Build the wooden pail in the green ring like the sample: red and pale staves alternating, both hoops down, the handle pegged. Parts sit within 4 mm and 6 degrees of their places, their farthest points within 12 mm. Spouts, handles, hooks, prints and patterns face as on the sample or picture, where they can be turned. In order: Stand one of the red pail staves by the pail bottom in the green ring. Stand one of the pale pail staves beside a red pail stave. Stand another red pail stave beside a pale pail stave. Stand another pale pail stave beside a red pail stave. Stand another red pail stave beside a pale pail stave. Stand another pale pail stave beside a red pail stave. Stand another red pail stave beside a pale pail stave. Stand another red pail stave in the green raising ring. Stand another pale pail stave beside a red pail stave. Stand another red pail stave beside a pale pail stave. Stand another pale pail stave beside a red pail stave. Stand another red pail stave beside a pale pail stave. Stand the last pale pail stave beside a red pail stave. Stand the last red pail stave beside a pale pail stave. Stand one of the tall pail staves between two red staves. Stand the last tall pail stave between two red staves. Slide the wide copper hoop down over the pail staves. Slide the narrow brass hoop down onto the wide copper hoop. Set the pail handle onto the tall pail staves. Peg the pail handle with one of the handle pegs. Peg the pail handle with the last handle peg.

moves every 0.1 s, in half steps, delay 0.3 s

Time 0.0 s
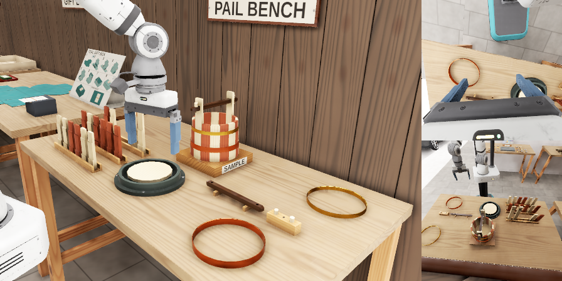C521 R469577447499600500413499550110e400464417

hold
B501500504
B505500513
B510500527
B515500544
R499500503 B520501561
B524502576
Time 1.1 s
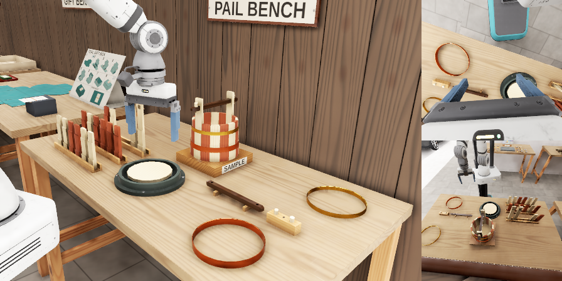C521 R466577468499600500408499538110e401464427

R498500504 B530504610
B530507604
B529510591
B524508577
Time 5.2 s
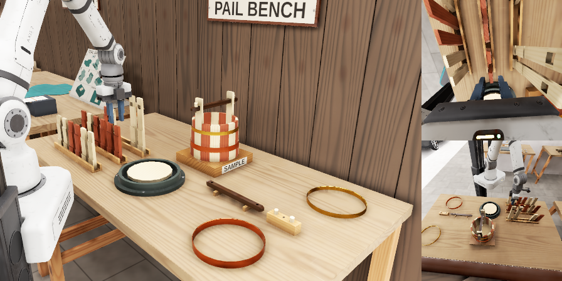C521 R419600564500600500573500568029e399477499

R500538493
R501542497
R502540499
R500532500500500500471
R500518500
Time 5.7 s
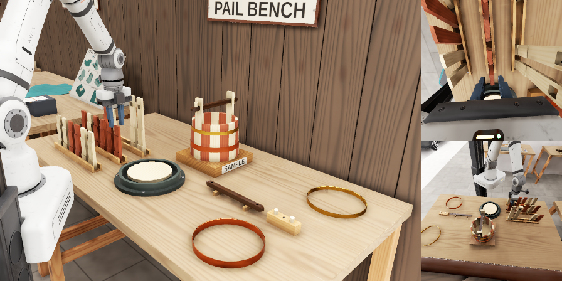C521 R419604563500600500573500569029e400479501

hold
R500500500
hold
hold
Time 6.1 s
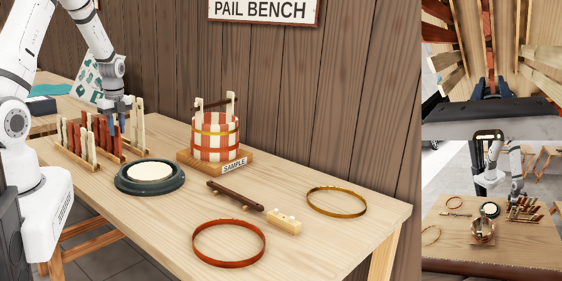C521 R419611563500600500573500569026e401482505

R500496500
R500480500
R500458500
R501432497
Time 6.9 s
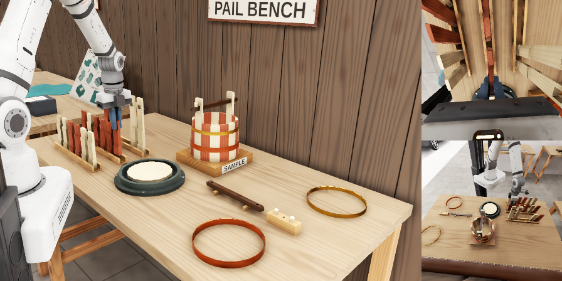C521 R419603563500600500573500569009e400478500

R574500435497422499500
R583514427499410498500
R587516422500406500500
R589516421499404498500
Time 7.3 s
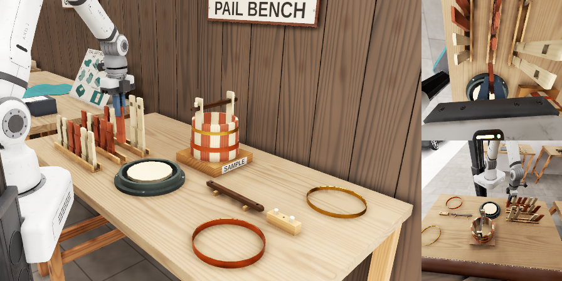C521 R426592557500600500552500585009e400473490

R590514422499402498500
R588514423499402498500
R587516422497404499500
R585516426497408499500
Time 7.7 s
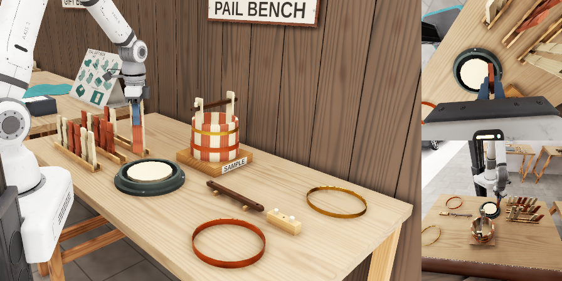C521 R444595541499600501490499599009e407472484

R578514433499414498500
R561510447499434498500
R540506463499454498500
R520504484499476498500
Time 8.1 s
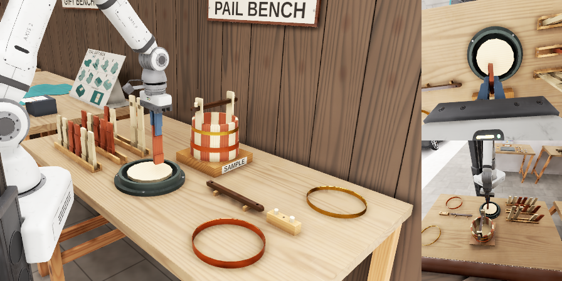C521 R462598525499600500429499571009e416473480

hold
R500500500
hold
R500502500
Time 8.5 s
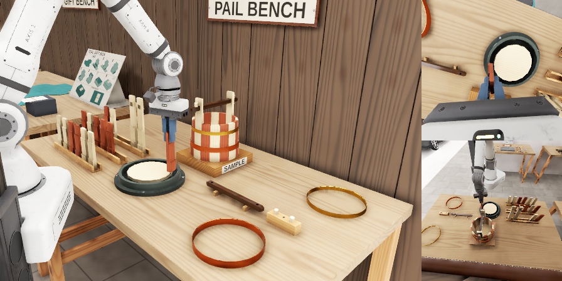C521 R471600517500600500409500541009e420474477

R498512504
R496526508501502502500
R496534508
R496534505
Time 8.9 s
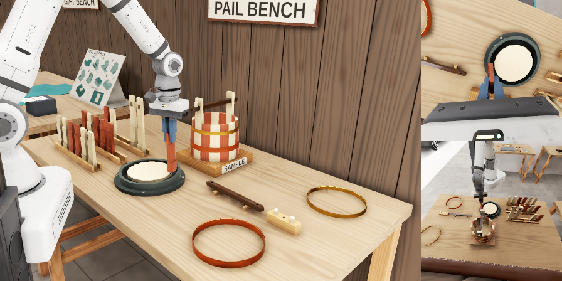C521 R471600517500600500409500541009e420474477

R496530501
R497526499
R500516500
R501506502
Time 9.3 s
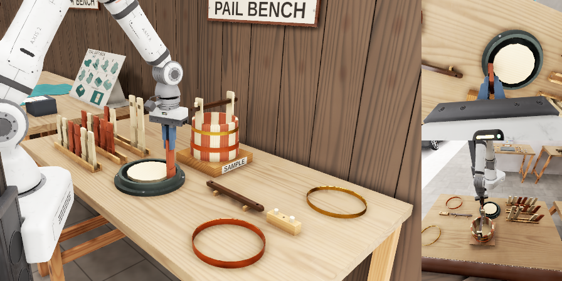C521 R470607519499600500409499542009e424476480

hold
hold
R498500501502500499519
hold
hold
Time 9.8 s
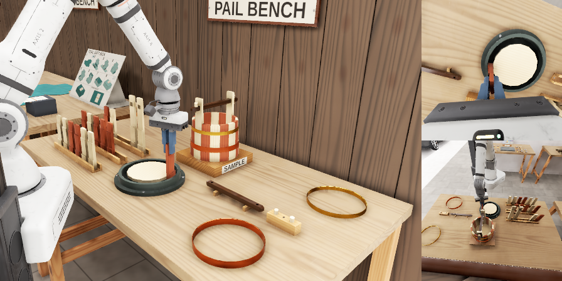C521 R470609518499600500409499542009e425478482

hold
hold
hold
R502490499
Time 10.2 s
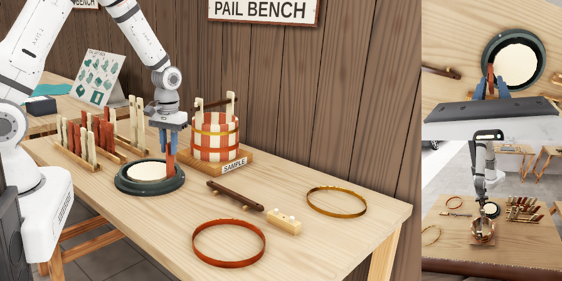C521 R470609519500600501409500542028e425478482

R502470499
R498446501500502500500
R494426502500504500500
R481422508500516500500
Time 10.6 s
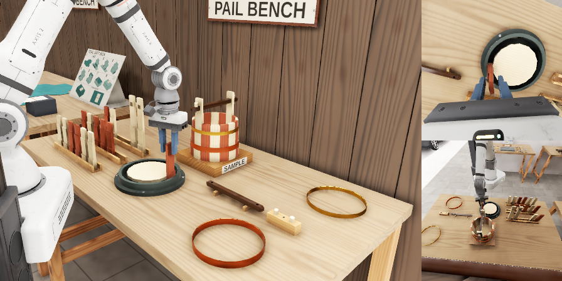C521 R470609519500600501409500542028e425477481

R456434517498534501500
R427460528498558501500
R403486539500576500500
R392504544501588502500
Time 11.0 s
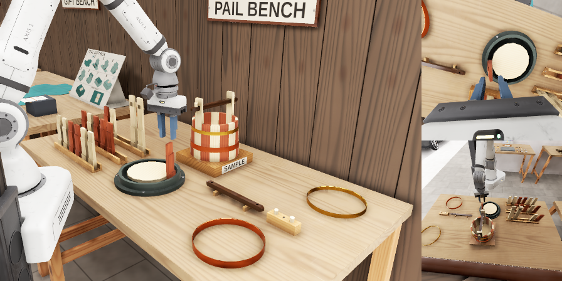C521 R468595519500600501411500546028e417472476

R388514545501592502500
R388520545501592502500
R386522546501592502500
R386522546501592502500
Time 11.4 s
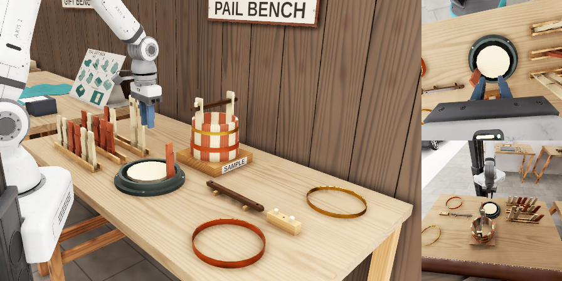C521 R450591526500600500444500583028e406468475

R387520547501592502500
R389520543501590502500
R394520543501586502500
R411518536501574502500
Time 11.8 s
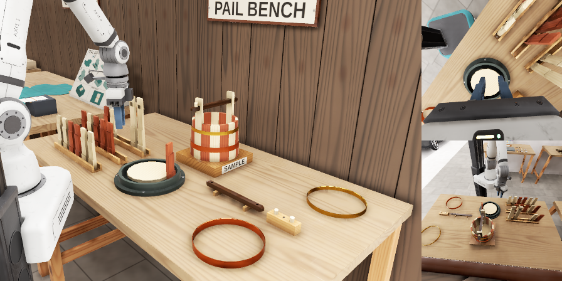C521 R427595535500600500507500600028e398468479

R434512528501554502500
R462508516501532502500
R483504507
hold
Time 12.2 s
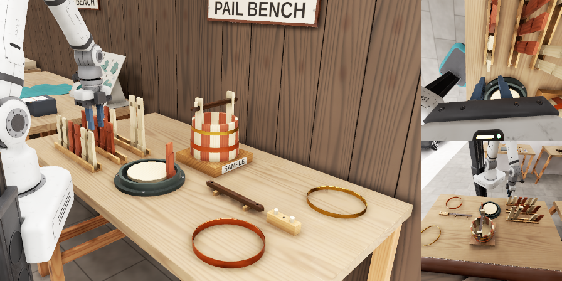C521 R405599543500600499562500578028e392469485

hold
hold
hold
hold
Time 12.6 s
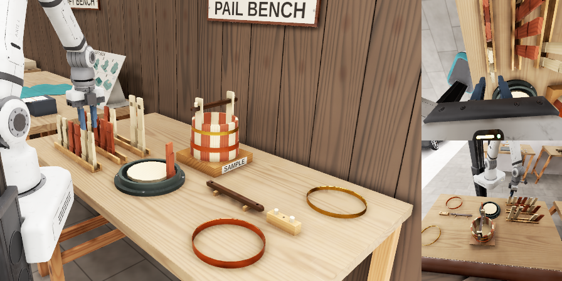C521 R400600546500600500573500569028e390470486

R503500501
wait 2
R500498500
hold
R500502500
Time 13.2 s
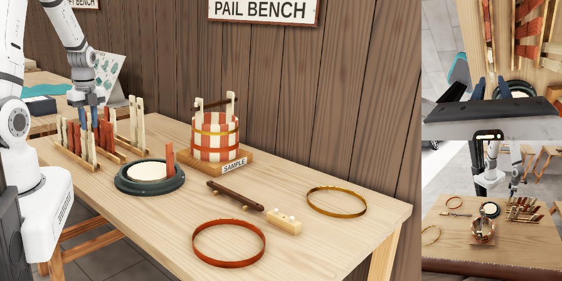C521 R401600546500600500572500569028e390470487

R500514500
R502526499
R502536499
R502542499
R500538500
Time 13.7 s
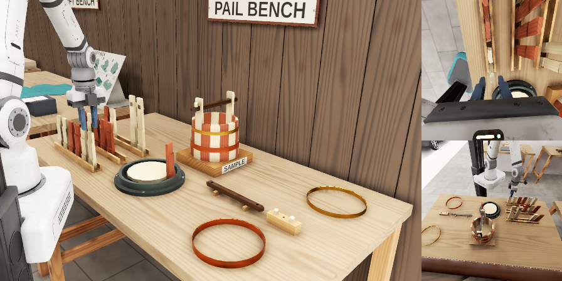C521 R401601546500600500572500569028e390470487

R500530500502502499472
R500516500
R501506497500500500500
hold
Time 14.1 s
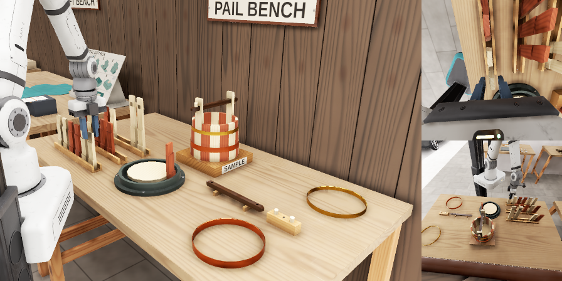C521 R401609546500600500573501569028e392473494

hold
hold
R501496502
R501478502
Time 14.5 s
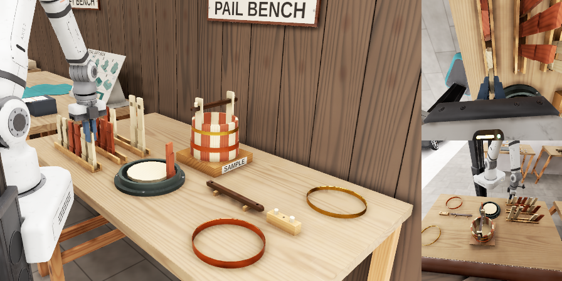C521 R401611545500600500573500568009e392474495

R500454500
R502426499500498500500
R508412497500492500500
R528424491500474500500
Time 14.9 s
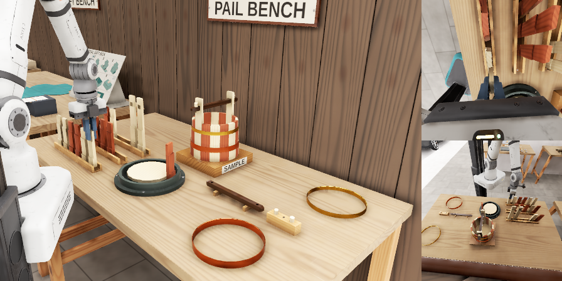C521 R401608546500600500573500568009e392474494

R550450485500454500500
R577476482499430498500
R595494477499412498500
R605504473499402498500
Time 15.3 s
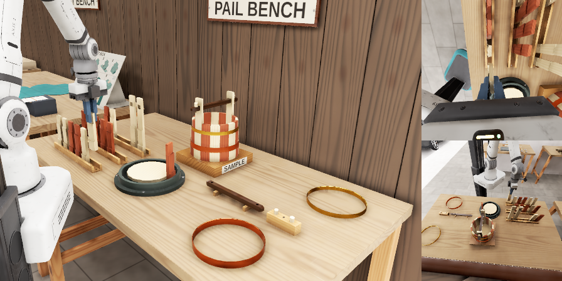C521 R405592544500600501563500577009e390468481

R608506470499400498500
R608504470499398498500
R609504472499398498500
R608504470499398498500
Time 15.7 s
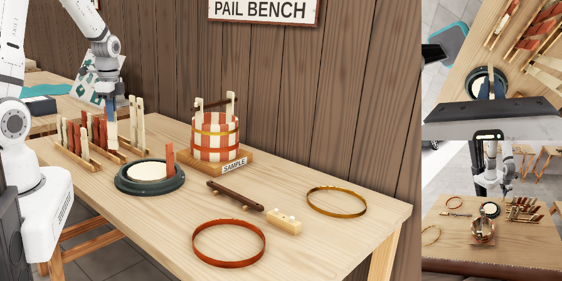C521 R424591540499600501506499600009e396468478

R606504472499398498500
R606504472499398498500
R606506472499400498500
R599510474499408498500
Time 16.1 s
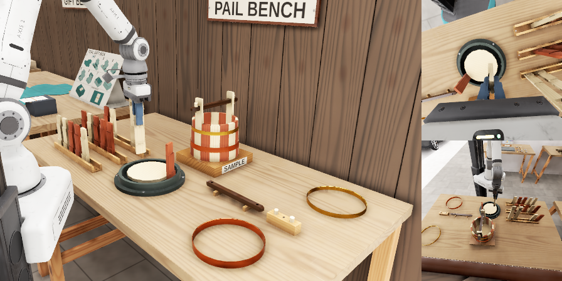C521 R447592534499600501438499579009e405469479

R582518478499422498500
R554530487499446498500
R527536494499472498500
R509524499501490497500
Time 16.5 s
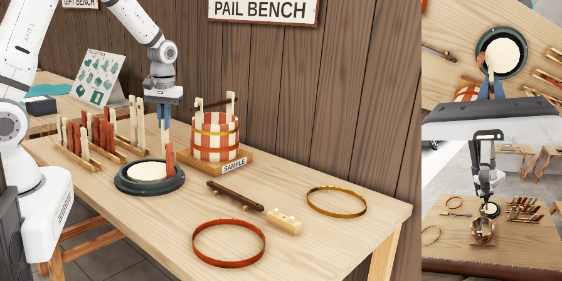C521 R467593528499600500403499522009e416473480

R502510499
R500500500
hold
hold
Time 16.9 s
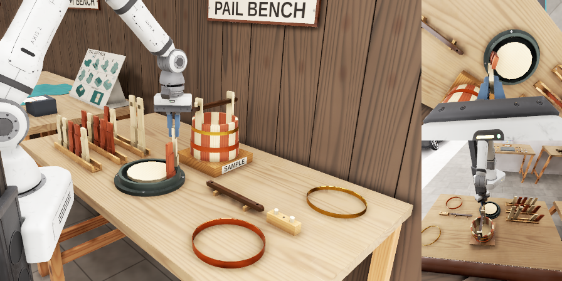C521 R473599527500600500400500504009e422477482

hold
R496510498
R495522496501500502500
R496528493
R497528495
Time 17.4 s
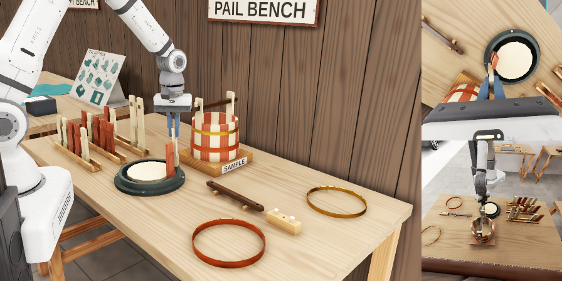C521 R473599527500600500400500504009e422477482

R497526495
R496524498
R499524498
R500520500
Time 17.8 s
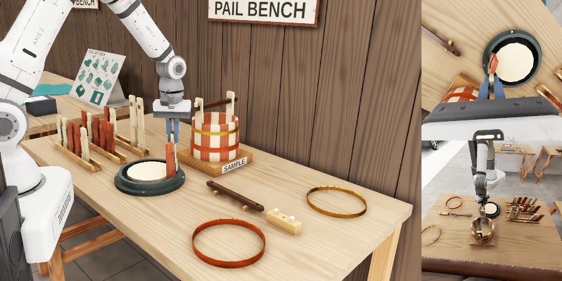C521 R472603526499600501400499504009e424478483

R500512500
hold
hold
R500500500500498500519
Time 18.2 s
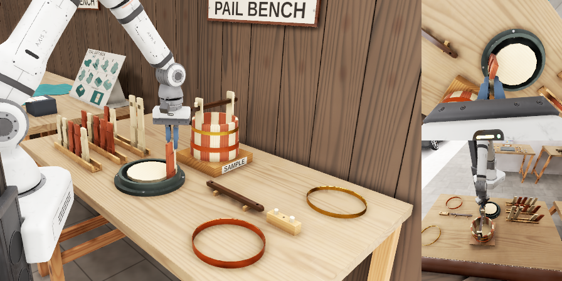C521 R472609526500600501400500504009e426480485

hold
hold
hold
hold
